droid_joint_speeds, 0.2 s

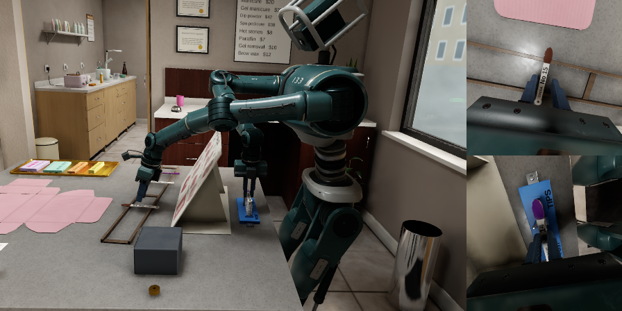R joints 93 -1 -123 117 -100 64 29, 245 4 73, -1 -9 -100, -100 0 1, 13. L joints 83 -5 -125 40 -78 50 -137, 623 12 52, 27 -3 -96, -10 -100 1, 28. Torso joints 456. Base. Camera 375 1177 547, -6 -96 -28, -100 4 5

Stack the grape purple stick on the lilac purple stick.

[-0.01, 0.00, 0.00, -0.01, 0.00, 0.00, -0.01, 0.75, -0.26, -0.12, 0.01, -0.35, -0.02, -0.07, -0.16, 0.75, 0.000, 0.000, 0.000, 0.00]
